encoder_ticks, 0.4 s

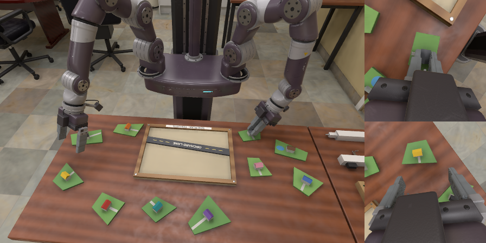R joints 30 14 29 104 -1 5 1, 454 -413 119, 41 -24 -88, -49 -87 0, 94. L joints 45 10 44 118 -126 -30 12, 269 270 32, 16 -41 -90, -94 -34 -1, 20. Torso joints 614. Base. Camera 897 24 725, -69 -6 -73, -8 100 -1
2384,2205,2376,3236,2037,2100,2058,94,2558,2164,2554,3393,618,1711,2189,20,614,0,0,2048

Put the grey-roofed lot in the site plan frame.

2384,2204,2376,3236,2038,2101,2057,94,2554,2146,2522,3423,593,1699,2224,0,613,0,0,2048
